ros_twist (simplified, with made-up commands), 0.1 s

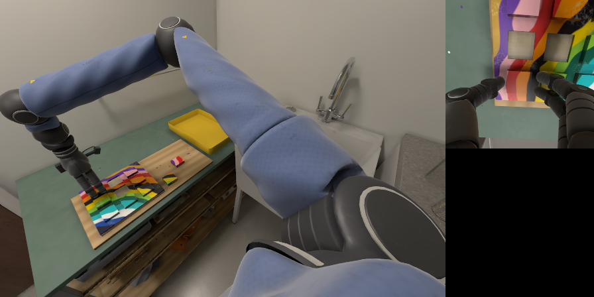R 776 50 66, 0 0 -100, -100 -10 0, 56, tips 0 -39 177, 15 40 178, -15 39 178. Head -42 40. Camera 121 -59 617, 57 -51 -65, -67 -74 0

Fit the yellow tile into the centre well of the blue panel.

twist: {linear: {x: -0.072, y: -0.140, z: 0.065}, angular: {x: 0.00, y: 0.00, z: 0.00}}
gripper: {position: 0.057}
thumb: {thumb_x: 0.000, thumb_y: 0.000, thumb_z: 0.000}
index: {index_x: 0.000, index_y: -0.013, index_z: 0.000}
middle: {middle_x: 0.000, middle_y: 0.000, middle_z: 0.000}
head: {pan: 0.00, tilt: 0.00}
